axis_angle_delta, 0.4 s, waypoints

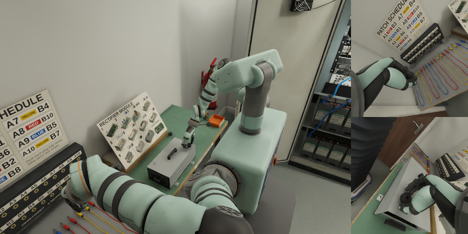R 362 -253 121, 1 1 -100, 19 98 1, 35, tips 13 16 104, 20 64 106, 5 63 105. L 300 441 463, 0 0 -100, -99 -17 0, 0, tips 13 -35 104, 20 -41 105, 5 -41 105. Base. Camera -121 598 995, 46 -68 -57, -85 -53 -4

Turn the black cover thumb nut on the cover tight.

right position: 0.0 -0.1 0.0; rotation: -0.02 0.01 1.00 52.7; gripper: 3.5; thumb: 0.0 0.0 0.0; middle: 0.0 -0.1 0.0
left position: 0.0 0.1 0.0; rotation: -0.71 0.07 -0.70 0.5; thumb: 0.0 -0.3 -0.1; index: -0.1 0.2 -0.1; middle: 0.1 0.1 0.0
base: 0.0 0.0 0.0
